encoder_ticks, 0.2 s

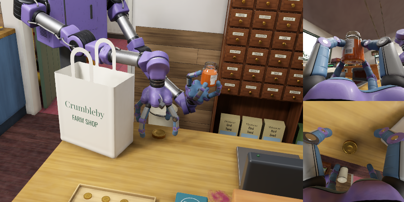R joints 67 -15 26 32 -113 -141, 780 -70 55, 2 1 -100, -98 -20 -2, 163, tips 0 -93 179, 90 0 179, 0 89 179, -89 0 179. L joints 36 4 31 -39 96 127, 786 250 188, 55 -20 81, -78 -48 40, 71, tips 0 44 179, 45 -1 178, 0 -47 178, -43 0 178. Camera 1597 -890 732, -65 62 -44, 68 73 4
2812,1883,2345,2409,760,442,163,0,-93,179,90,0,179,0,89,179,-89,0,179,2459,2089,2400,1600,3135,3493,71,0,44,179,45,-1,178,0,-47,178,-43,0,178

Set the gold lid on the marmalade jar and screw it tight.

2818,1883,2327,2407,771,432,147,0,-87,179,79,0,179,0,76,179,-77,0,179,2459,2089,2404,1601,3132,3494,57,2,12,164,-2,8,149,0,-7,161,-11,-2,163
